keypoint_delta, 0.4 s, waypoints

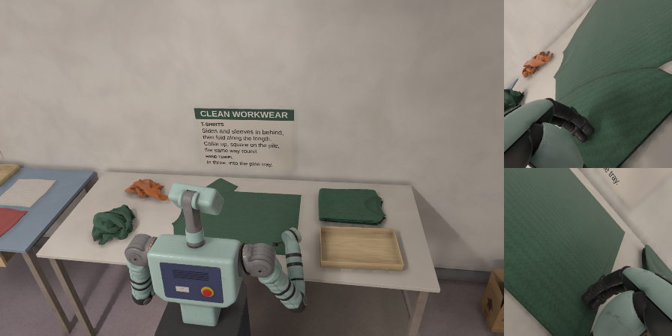R 107 1431 1412, 0 100 0, 17 0 99, 45, tips 13 10 104, 18 68 105, 3 68 105. L -387 1429 1376, -1 100 0, 38 0 -93, 45, tips 13 -11 104, 18 -68 105, 4 -68 105. Base. Camera 1449, -3 55 83, 100 6 0

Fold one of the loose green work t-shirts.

R500507499499500497501499506t500500500i500500500m500500500 L500508499501499500501500501t500500500i500501500m500500500 B500500500
